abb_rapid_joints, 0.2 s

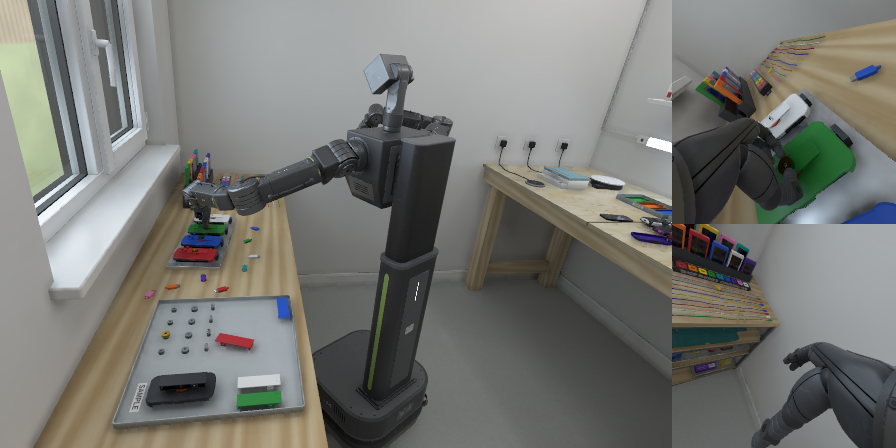R joints 102 72 -91 126 69 -75 56, 481 -266 1083, 0 -1 -100, 100 0 0, 81, tips 13 -11 103, 20 90 104, 5 89 105, -8 34 55, -18 33 50. L joints 31 67 -41 72 101 -49 -49, 518 464 843, 1 0 -100, -84 55 0, 9, tips 16 -24 90, 15 -53 92, 6 -38 60, -8 -34 55, -18 -33 49. Torso joints 737. Base. Camera -818 1040 1525, 66 -62 -42, -66 -75 8
T_ROB_R: MoveAbsJ [102.3,72.5,-90.9,125.7,69.0,-74.9,55.7], vmax, fine, tool0;
T_ROB_R: g_MoveTo 80.6;
T_ROB_R: Set_thumb [12.7,-10.7,103.2];
T_ROB_R: Set_index [20.0,89.6,103.9];
T_ROB_R: Set_middle [5.1,89.1,105.0];
T_ROB_R: Set_ring [-8.0,34.2,55.2];
T_ROB_R: Set_little [-18.0,32.9,50.2];
T_ROB_L: MoveAbsJ [31.2,67.2,-40.7,72.0,101.2,-49.0,-49.0], vmax, fine, tool0;
T_ROB_L: g_MoveTo 9.3;
T_ROB_L: Set_thumb [16.3,-23.7,90.0];
T_ROB_L: Set_index [15.0,-53.5,91.7];
T_ROB_L: Set_middle [5.6,-37.7,60.1];
T_ROB_L: Set_ring [-8.0,-34.0,54.5];
T_ROB_L: Set_little [-18.0,-33.3,48.9];
Set_torso [737.0];
Set_base [0.0,0.0,0.0];

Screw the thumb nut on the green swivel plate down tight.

T_ROB_R: g_MoveTo 80.1;
T_ROB_R: Set_thumb [12.7,-10.8,103.3];
T_ROB_R: Set_middle [5.0,89.3,104.9];
T_ROB_R: Set_ring [-8.0,34.4,54.5];
T_ROB_R: Set_little [-17.9,32.9,49.6];
T_ROB_L: g_MoveTo 0.0;
T_ROB_L: Set_thumb [14.8,-29.3,88.6];
T_ROB_L: Set_index [15.8,-47.2,90.0];
T_ROB_L: Set_middle [5.6,-37.7,60.2];
T_ROB_L: Set_ring [-8.1,-34.0,54.7];
T_ROB_L: Set_little [-17.6,-33.3,48.5];
Set_base [-0.1,0.0,0.0];
